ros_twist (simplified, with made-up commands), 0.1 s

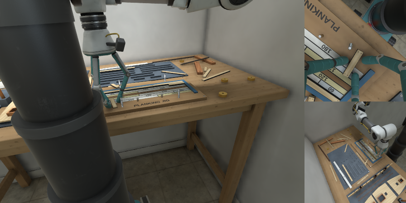R 201 -78 844, 0 0 -100, -8 100 0, 29, tips 0 -21 200, 18 10 200, -18 11 200. Base. Camera -240 -78 1070, 84 -25 -49, -32 -95 -6

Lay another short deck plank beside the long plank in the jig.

twist: {linear: {x: 0.000, y: 0.000, z: 0.000}, angular: {x: 0.00, y: 0.00, z: 0.00}}
gripper: {position: 0.027}
thumb: {thumb_x: 0.000, thumb_y: 0.037, thumb_z: -0.002}
index: {index_x: -0.026, index_y: -0.016, index_z: 0.000}
middle: {middle_x: 0.025, middle_y: -0.011, middle_z: -0.003}
cmd_vel: {linear: {x: 0.000, y: 0.000}, angular: {z: 0.00}}
